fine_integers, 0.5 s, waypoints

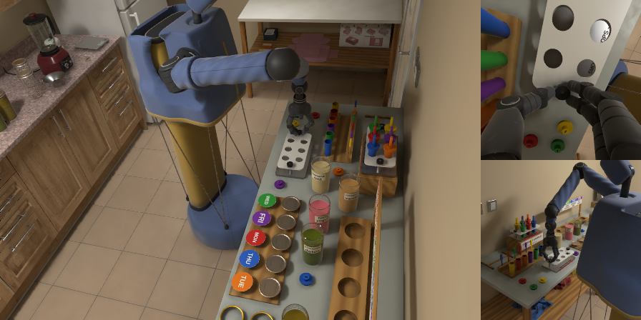R 509 79 87, -1 0 -100, -90 -44 1, 19, tips 0 -21 176, 15 20 178, -15 20 178. Base. Camera 1188 -1379 1397, -44 59 -68, 86 50 -11
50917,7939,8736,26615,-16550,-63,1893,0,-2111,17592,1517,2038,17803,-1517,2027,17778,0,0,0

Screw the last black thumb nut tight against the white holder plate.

50887,7706,8722,15617,-27184,11,438,0,-1128,17206,1517,1365,17548,-1517,1378,17529,0,4,2
